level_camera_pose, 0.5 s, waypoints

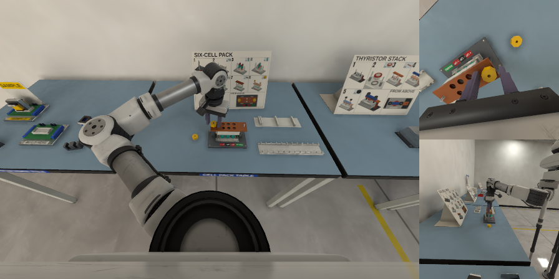R 17 474 449, 0 100 0, -93 0 36, 40. Base. Head 0 53. Camera 1408, 0 80 60, 100 0 0
R504618362500600500407500536040 B500500500 E500500

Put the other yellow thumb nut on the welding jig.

R504616362500600500406500535040 E500499
